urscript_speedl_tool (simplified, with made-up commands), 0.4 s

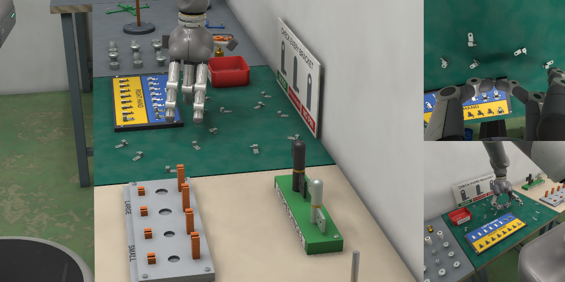R -61 614 1491, -5 100 -3, -9 -3 -100, 1, tips 0 -14 158, 30 113 166, 0 10 161, -30 111 167. Camera 1446, -1 43 90, 100 2 0

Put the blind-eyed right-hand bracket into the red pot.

speedl(in_tool([0.060, -0.263, -0.037, -0.02, -0.07, -0.74]), a=5)
rq_move(255)
set_thumb([0.000, 0.000, 0.000])
set_index([0.000, -0.007, 0.004])
set_middle([0.000, 0.000, 0.000])
set_ring([0.000, 0.000, 0.000])
